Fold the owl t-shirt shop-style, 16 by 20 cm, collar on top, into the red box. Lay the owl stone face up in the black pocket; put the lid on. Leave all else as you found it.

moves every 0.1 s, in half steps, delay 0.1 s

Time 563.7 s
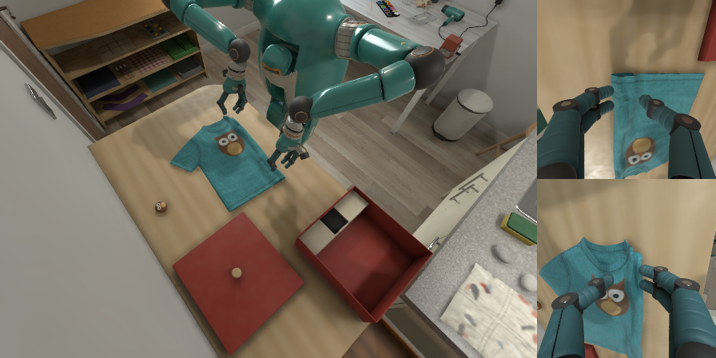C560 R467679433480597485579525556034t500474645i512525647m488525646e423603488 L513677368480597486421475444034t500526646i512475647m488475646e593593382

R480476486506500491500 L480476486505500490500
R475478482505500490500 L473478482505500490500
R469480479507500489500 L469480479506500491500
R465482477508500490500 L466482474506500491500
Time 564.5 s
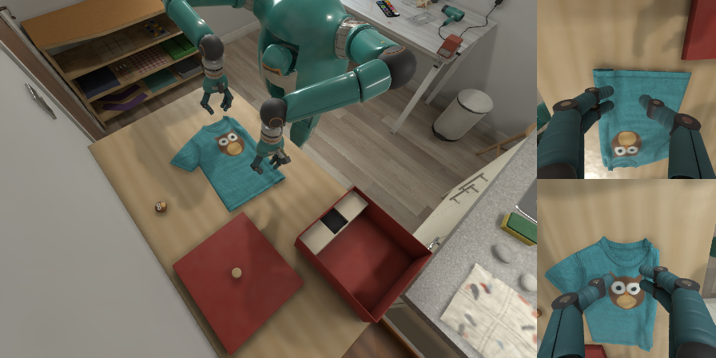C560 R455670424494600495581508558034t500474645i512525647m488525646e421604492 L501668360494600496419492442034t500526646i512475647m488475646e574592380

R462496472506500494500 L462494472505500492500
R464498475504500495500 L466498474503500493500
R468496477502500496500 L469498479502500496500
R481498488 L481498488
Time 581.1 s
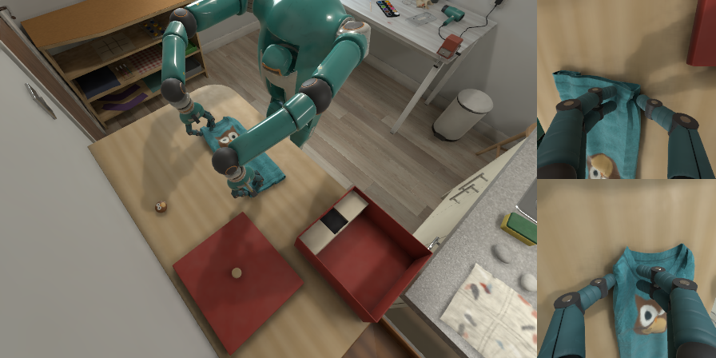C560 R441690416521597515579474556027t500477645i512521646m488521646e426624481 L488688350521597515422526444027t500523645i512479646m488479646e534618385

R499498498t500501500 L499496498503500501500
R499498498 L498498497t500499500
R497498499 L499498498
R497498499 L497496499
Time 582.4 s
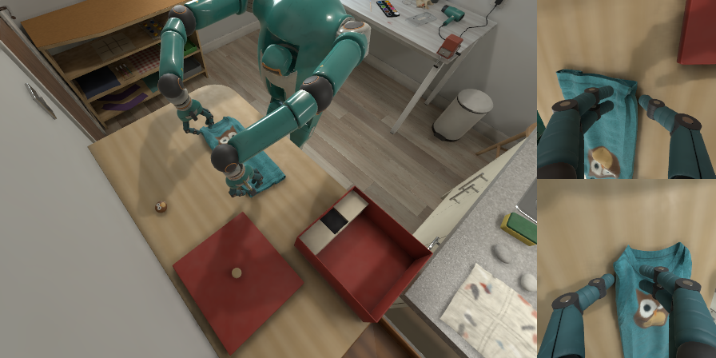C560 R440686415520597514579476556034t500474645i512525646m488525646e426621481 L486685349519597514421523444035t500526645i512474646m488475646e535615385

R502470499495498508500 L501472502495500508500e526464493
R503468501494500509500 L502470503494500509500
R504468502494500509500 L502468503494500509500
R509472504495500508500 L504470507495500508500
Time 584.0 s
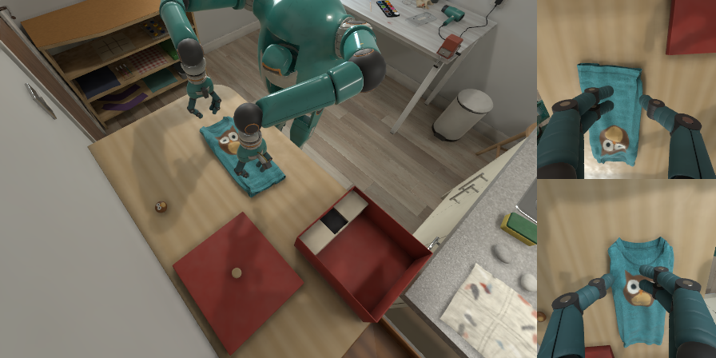C560 R447667417500600501581500558034t500474645i512525646m488525646e423606488 L491665355500600500418500443034t500526645i512474646m488475646e560594381

R504500491500486500500 L503500517500486500500
R506500487500482500500 L502500520500484500500i500498500
R506502487500482500500 L503500521500482500500
R503502486500482500500 L503502521500480500500
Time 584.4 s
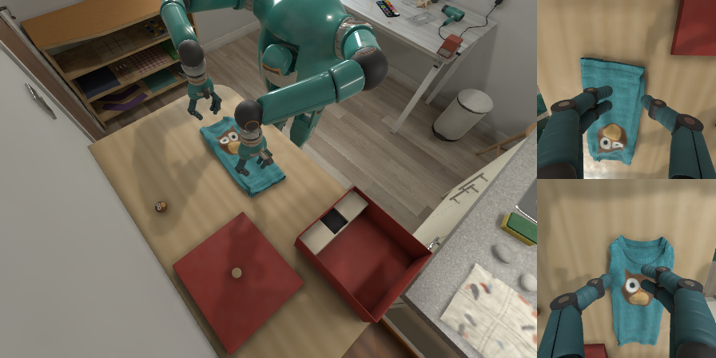C560 R448667416500600501576500565039t500472645i512528646m488528646e424606486 L492665358500600500423500436039t500529645i512473646m488472646e561593381

R505502485500480500500 L503502524500480500500
R507502484500478500500 L502502527500478500500
R507502484500478500500 L502502527500476500500
R509504483500476500500 L502504527500476500500
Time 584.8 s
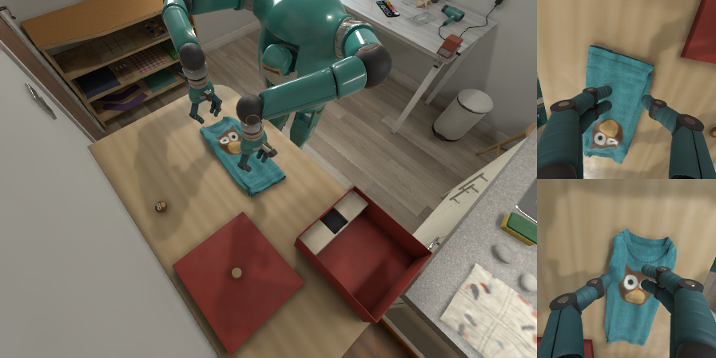C560 R449668413500600500566500575040t500471645i512528646m488528646e426607484 L492666364500600500434500425040t500529645i512472646m488472646e562591381

R509504483500474500500 L503504528500476500500e501484506
R509504483500474500500 L501504529500474500500
R509504480500474500500 L500504531500474500500
R509504480500474500500 L500504531500474500500
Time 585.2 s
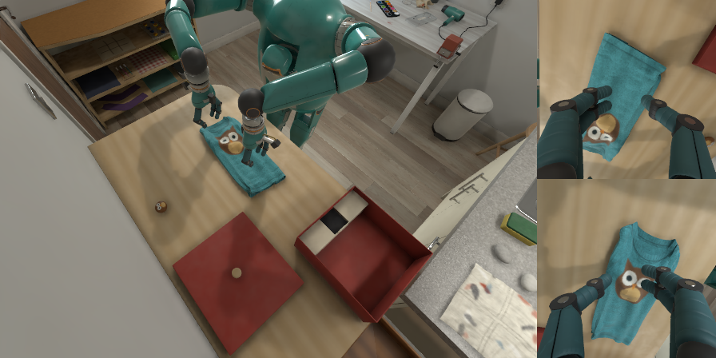C560 R451668409500600500550500587040t500471645i512528646m488528646e429609480 L493667370500600500450500414040t500529645i512472646m488472646e563588383

R511506479500472500500 L500506531500472500500
R511506479500472500500 L500506531500472500500
R511508479499472498500 L497506530500472500500
R513506478499472498500 L497506530500470500500
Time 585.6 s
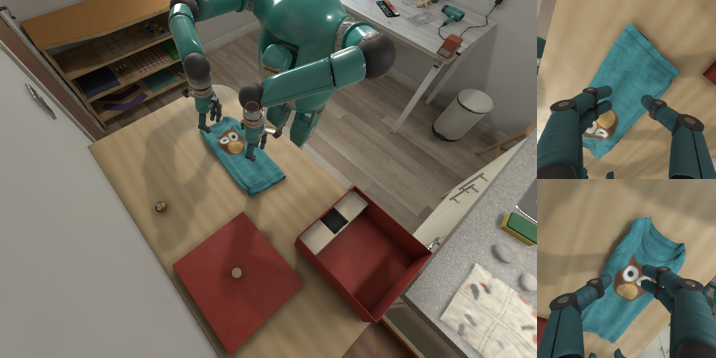C560 R453670404500600501531500595040t500471645i512528646m488528646e433610476 L493668376500600500469500405040t500529645i512472646m488472646e563586383

R513508478500470500500 L498508532500470500500
R514508477500470500500 L496508533500470500500
R514508477500470500500 L494508532500470500500
R516510476500470500500 L493510535502470499500
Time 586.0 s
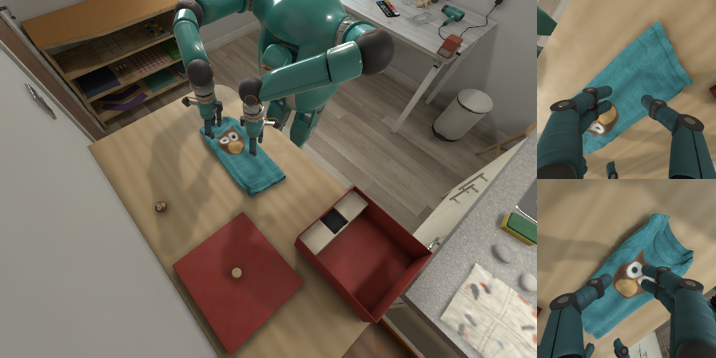C560 R456671400500600500509500600040t500471645i512528646m488528646e437612472 L492670383500600499491499400040t500529645i512472646m488472646e561585385

R518512475500470500500 L493512535500470500500
R517512474500472500500 L493512535500470500500
R517512474498472501500 L494512532500472500500e481488511
R516514476498472501500 L493514530500472500500
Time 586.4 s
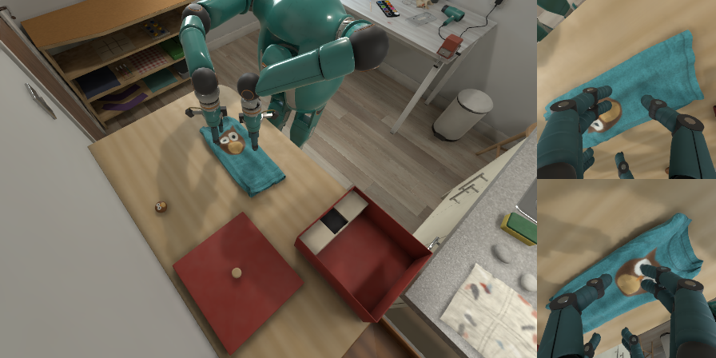C560 R460674394501600500487500599040t500471645i512528646m488528646e443614467 L490672391500600500514500401040t500529645i512472646m488472646e557583386

R515514479500472500500 L491514528500472500500
R514516480500472500500 L492516526500474500500
R513514483500474500500 L492514521501474502500
R511514487500476500500 L493514519500476500500
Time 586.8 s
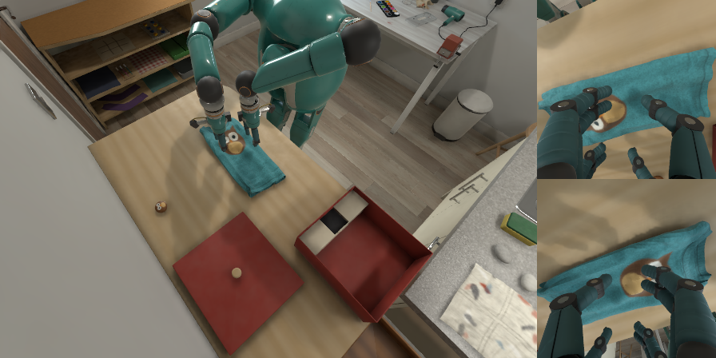C560 R463677389500600500466500594040t500471645i512528646m488528646e450616463 L489675397500600500534500406040t500529645i512472646m488472646e553581388

R507514489500478500500 L492514514500476500500
R505514490500482500500 L495514510500480500500
R505514492500486500500 L495514508500486500500
R504514495500488500500 L495514508500490500500
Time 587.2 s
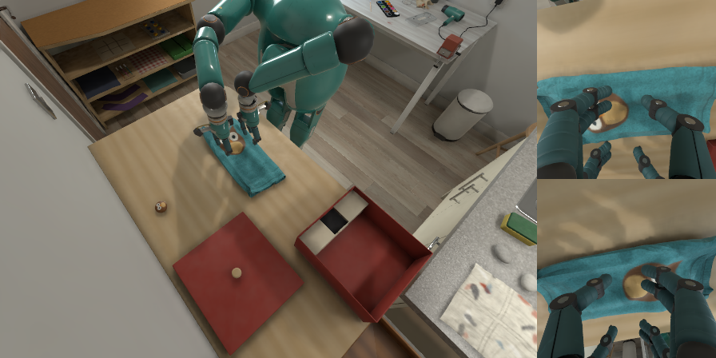C560 R465680387500600500451500587040t500471645i512528646m488528646e455618461 L487678400500600500550500413040t500529645i512472646m488472646e549581389

R502514496500490500500 L497514507500490500500
R501514497500492500500 L496512505500492500500
R502512499500492500500 L497512502500492500500
R502508499 L498508501
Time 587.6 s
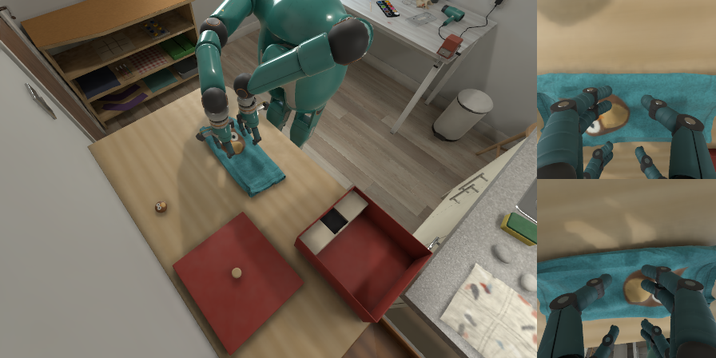C560 R465683386500600500444500583040t500471645i512528646m488528646e457620460 L486681402501600500556500417040t500529645i512472646m488472646e547582390

hold
hold
hold
R499504498 L500504500
R499510498 L501510502
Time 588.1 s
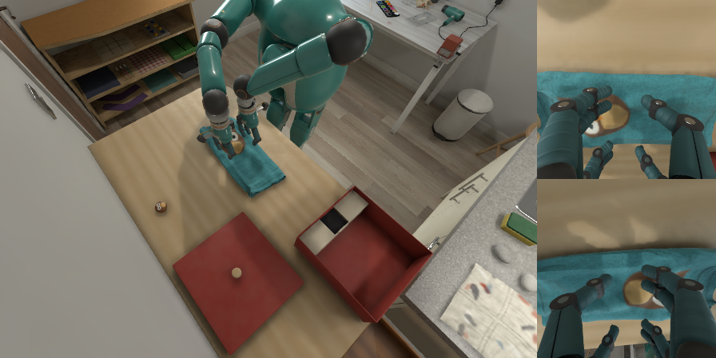C560 R466684386500600500442500582040t500471645i512528646m488528646e457621460 L486682402500600500558500419040t500529645i512472646m488472646e546583390

R499514498 L501514502
R499514498 L501516502501500502500
R502516499500498500500 L498516501
R502516499 L500516500
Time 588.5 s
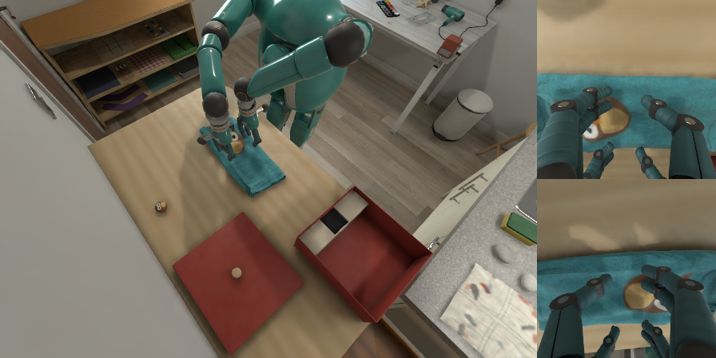C560 R465687385500600500443500582040t500471645i512528646m488528646e458622460 L486685402500600500558500419040t500529645i512472646m488472646e545584390

R500514500 L500514500
R499512498 L499510503
L498506501
L500502500
